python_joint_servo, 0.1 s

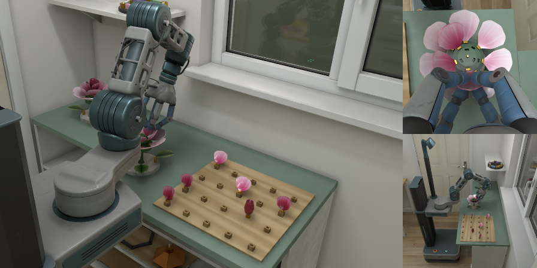R joints -16 4 29 102 -30 68 -4, 492 186 149, -40 11 -91, 70 68 -22, 13, tips 0 -14 157, 14 0 157, 0 18 157, -18 0 157. Torso joints 578. Base. Camera -416 -664 771, 73 51 -47, 59 -81 4
arm.servo_j([-0.274, 0.078, 0.505, 1.783, -0.522, 1.190, -0.073])
arm.gripper.move(0.013)
arm.move_thumb(0.000, -0.014, 0.157)
arm.move_index(0.014, 0.000, 0.157)
arm.move_middle(0.000, 0.018, 0.157)
arm.move_ring(-0.018, 0.000, 0.157)
torso.move(0.578)
base.move(0.000, 0.000, 0.000)

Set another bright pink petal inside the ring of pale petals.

arm.gripper.move(0.034)
arm.move_thumb(0.000, -0.025, 0.156)
arm.move_index(0.024, 0.000, 0.157)
arm.move_middle(0.000, 0.026, 0.157)
arm.move_ring(-0.027, 0.000, 0.157)
